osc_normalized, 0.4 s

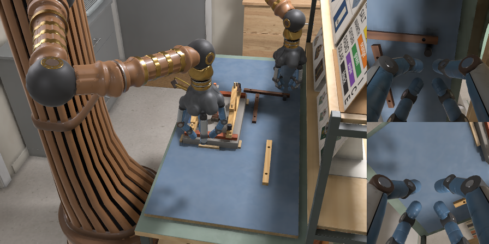R 546 -339 221, 0 0 -100, 96 27 0, 37, tips 0 -28 179, 28 0 179, 0 29 179, -29 0 179. L 797 176 102, -1 0 -100, 70 71 0, 28, tips 0 24 179, 24 0 179, 0 -24 179, -24 0 179. Base. Camera 759 -1334 1052, -21 76 -61, 97 22 -5

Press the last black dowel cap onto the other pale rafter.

[0.000, 0.000, 0.000, 0.000, 0.000, 0.000, 0.62, 0.000, 0.000, 0.000, 0.000, 0.000, 0.000, 0.000, 0.000, 0.000, 0.000, 0.000, 0.000, -0.004, 0.030, -0.061, 0.000, 0.000, 0.000, 0.71, 0.000, 0.000, 0.000, 0.000, 0.000, 0.000, 0.000, 0.000, 0.000, 0.000, 0.000, 0.000, 0.000, 0.000, 0.000]
